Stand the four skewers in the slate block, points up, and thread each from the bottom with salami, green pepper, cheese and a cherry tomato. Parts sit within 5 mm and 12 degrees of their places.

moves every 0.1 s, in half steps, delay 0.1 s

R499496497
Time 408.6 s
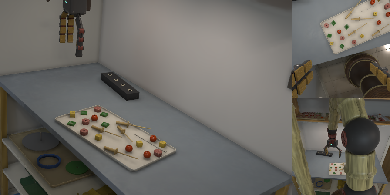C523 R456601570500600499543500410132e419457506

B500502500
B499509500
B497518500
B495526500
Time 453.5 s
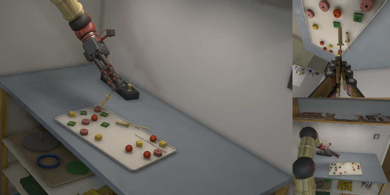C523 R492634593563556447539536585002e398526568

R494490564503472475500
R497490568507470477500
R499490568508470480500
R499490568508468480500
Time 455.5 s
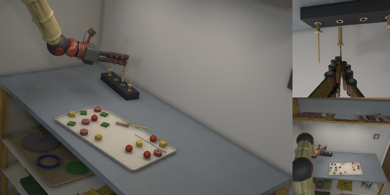C523 R495633655588523541458500591002e396536571

R499496497
R499496497
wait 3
Re508498507
R500494496
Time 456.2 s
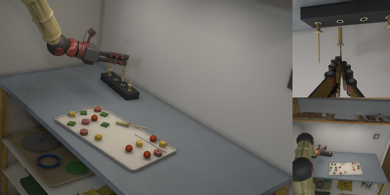C523 R495633655588523541458500591002e396536571

hold
hold
hold
R501502498
R502510501499498502500
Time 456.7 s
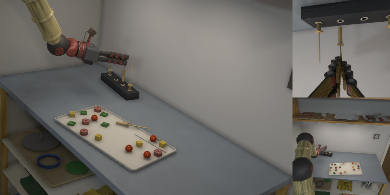C523 R495633655588523541458500591002e396536571

R502514501
R502512501
R501510498
R499510497
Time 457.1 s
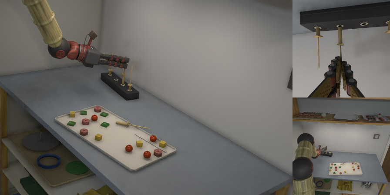C523 R496637655588524542457500590002e397538573

R499516497
R499520497
R499518497
R499512497
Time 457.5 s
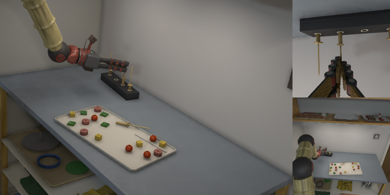C523 R496641655588524542457500590002e398541574

R499506497
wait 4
R499498497
hold
hold
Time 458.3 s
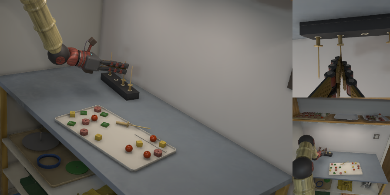C523 R496643655588523542457500590002e398542575

R498500499500500500515
hold
hold
hold
hold
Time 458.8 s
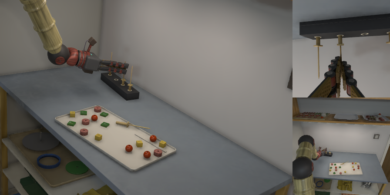C523 R495643655588524542457500590005e398542575

hold
hold
hold
R499494497
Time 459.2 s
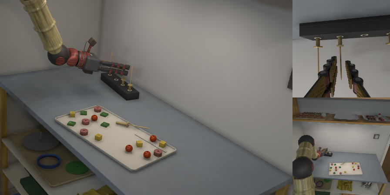C523 R495643655588523542457500590021e398542575

hold
hold
hold
hold
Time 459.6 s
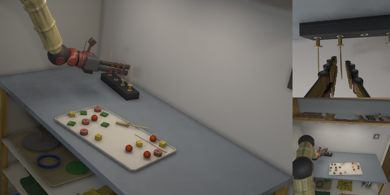C523 R495643655588523542457500590021e398542575

R499494497
hold
hold
hold
R492492493
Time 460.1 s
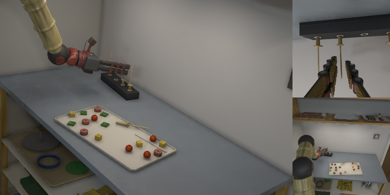C523 R495643655588523542457500590021e398542575

R483486489
R469476481
R463472474500502500500
R468476466497514501500
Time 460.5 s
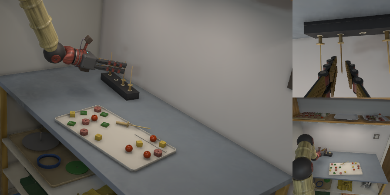C523 R490639652588523542457500590021e395537572

R483488457490528503500
R497498443484540507500
R505504427481548510500
R509508418479552515500
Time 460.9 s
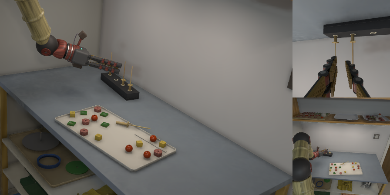C523 R488638640594530515482508598021e391534575

R512514415479552520500
R515514418481550527500
R515516420485548533500
R513512423489544539500
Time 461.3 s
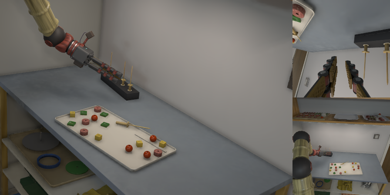C523 R491642623586546477514521597021e394533577

R511514425494540543500
R512512425499534547500
R512514425504530549500
R514514426512526550500
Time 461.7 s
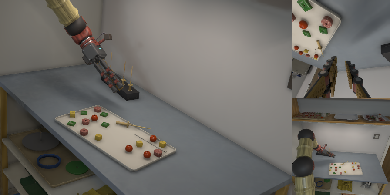C523 R494646608558570458529531591021e403530573

R512514427519522550500
R512512427526518549500
R514512428531514547500
R515512431537510543500
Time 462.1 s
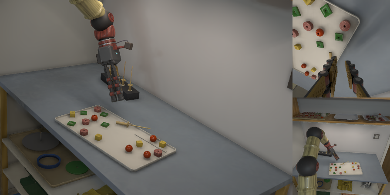C523 R496650593524591466531526591021e413526560

R514512432542506536500
R512508442541504527500
R510504452536502519500
R509502467526502510500
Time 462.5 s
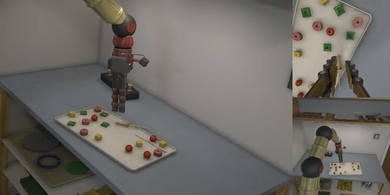C523 R498652581502600493531506595021e420523545

R504500478515502506500
R500500489507500503500
R500498496
hold
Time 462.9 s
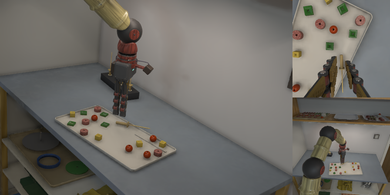C523 R499653578500600501531499595021e422522541

hold
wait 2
R497498497
hold
R498498499
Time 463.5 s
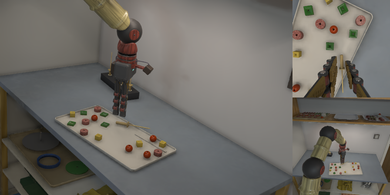C523 R499653578500600501531499595021e422522541

hold
hold
R499506497499500502496
R499518497
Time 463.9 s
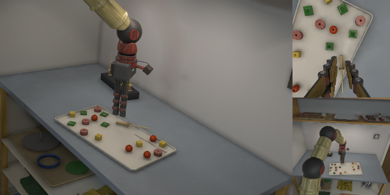C523 R499654578499600501531500595021e422523541

R499534497498502499500
R498540499
R498536499
R499524497
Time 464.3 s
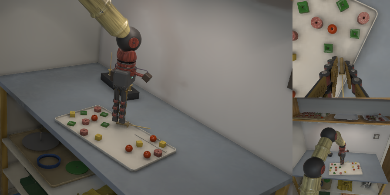C523 R499662579499600499532501595017e425527543

R501510498
hold
hold
R499496497500500500490
hold
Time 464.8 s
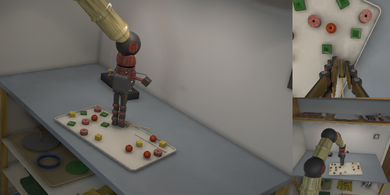C523 R499664579499600499532501595017e425528543

hold
R498496499
hold
hold
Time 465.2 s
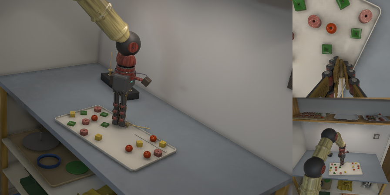C523 R499664579499600499532501595009e425528543

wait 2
R499492497
R499490497502502501500
R499488497502510501500
R499490497500520500500
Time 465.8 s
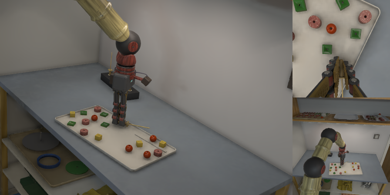C523 R499663579499600500533500594009e425527543

R499492497500530500500
R497494497500536500500
R498496495500538500500
R497498497500536500500
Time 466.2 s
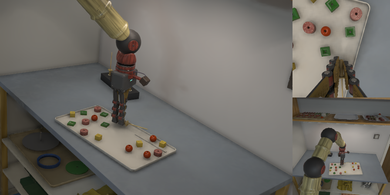C523 R499662578499600500554501584009e425526543

R497500497500534500500
R497500497500530500500
R497502497500522500500
R499504497500514500500
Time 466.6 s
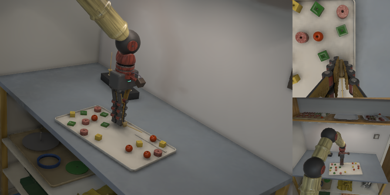C523 R498662578499600500572501569009e425527543

R499504497
R499502497500502500512
hold
hold
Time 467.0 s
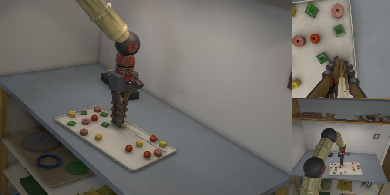C523 R498664578499600500575501566009e425527543

hold
hold
hold
hold
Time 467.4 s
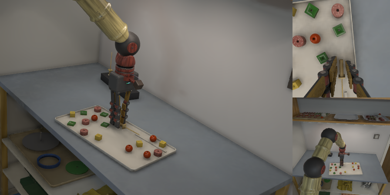C523 R498664578499600500575501566021e425527543

hold
R499488497
R499478497
R501464496
R506460491
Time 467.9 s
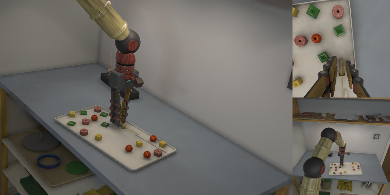C523 R498660578499600500575501566021e424525542

R520464476502500501500
R533474461505500504500
R541486452505500504500
R540492454505500504500
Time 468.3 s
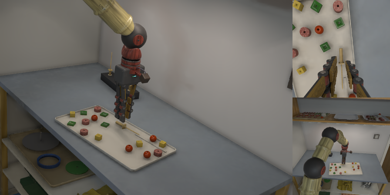C523 R505655571497600502575501566021e426525537

R529494464
R518492477502500501500
R506494490
hold
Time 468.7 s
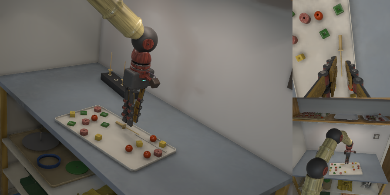C523 R509654566496600504575500566021e429526534

hold
hold
R498506499500500500491
R498516499
R498530499
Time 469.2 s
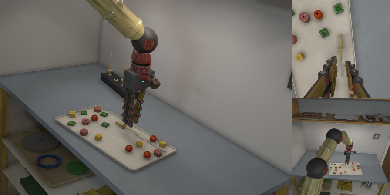C523 R509656566496600504575501566021e430527535

R498536499
R498532499
R498520499
R499508497
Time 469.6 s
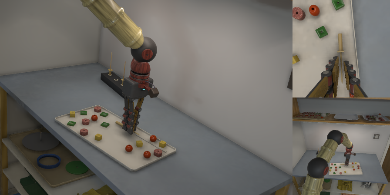C523 R509663566496600504575501566012e432531535

R499502497
hold
R498496499500500500488
hold
hold
